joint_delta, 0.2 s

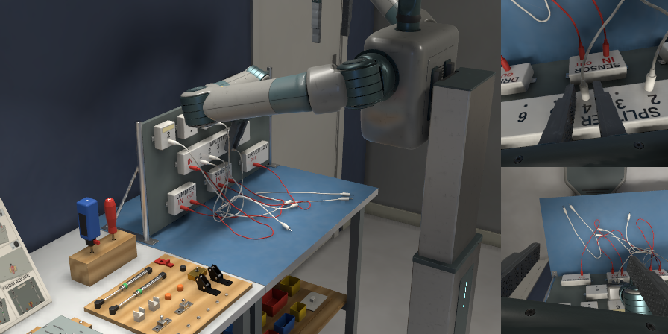R joints 118 29 -66 126 -48 102 -63, 342 -106 1467, 1 0 -100, 18 98 0, 128. L joints 77 21 -89 108 55 -89 89, 622 34 1093, 37 1 -93, -3 100 0, 26. Torso joints 923. Base. Camera -655 1761 1909, 53 -76 -38, -82 -57 -1

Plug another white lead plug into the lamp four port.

L502501501511496495508500
